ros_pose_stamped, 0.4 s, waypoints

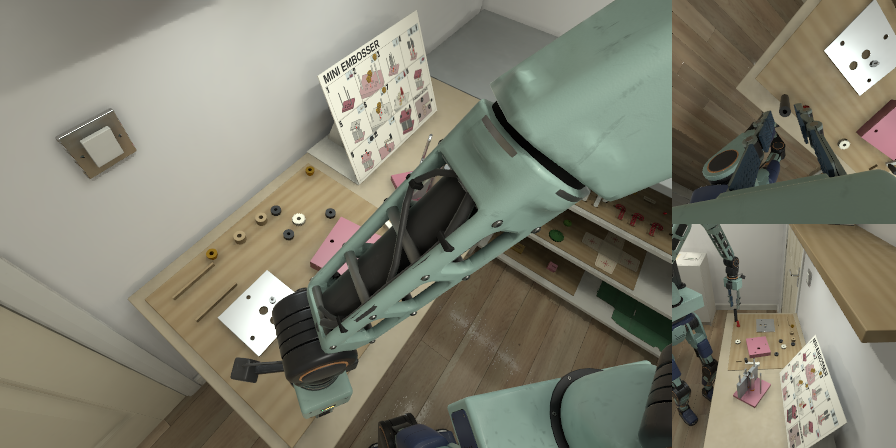R 161 345 138, -1 0 -100, 98 18 -1, 38. Base. Camera 68 356 743, 54 -14 -83, -18 -98 4
pose: {position: {x: 0.1606, y: 0.3446, z: 0.1382}, orientation: {x: -0.641, y: -0.767, z: 0.003, w: 0.003}}
gripper: {position: 0.0384}
base: {forward: 0.0000, left: 0.0000, turn_left: 0.000}

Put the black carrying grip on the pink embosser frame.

pose: {position: {x: 0.1617, y: 0.3409, z: 0.0986}, orientation: {x: -0.641, y: -0.767, z: 0.003, w: 0.003}}
